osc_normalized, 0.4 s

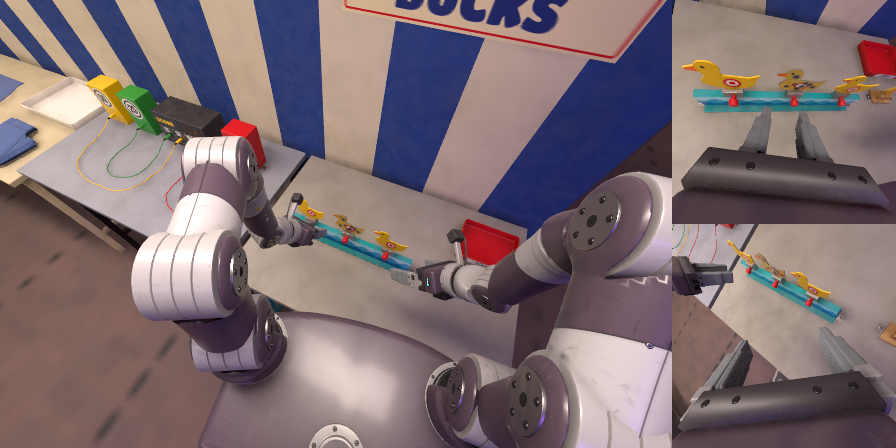R 324 -97 302, 39 50 -78, 54 -80 -25, 94. L 429 187 215, 59 -35 -73, -39 -91 11, 36. Base. Camera 8 18 933, 53 14 -84, 25 -97 0

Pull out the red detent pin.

[0.375, 0.431, -0.153, -0.181, -0.019, 0.392, -0.10, 0.093, -0.259, -0.381, -0.278, 0.058, 0.268, 0.28, 0.000, 0.000, 0.000]
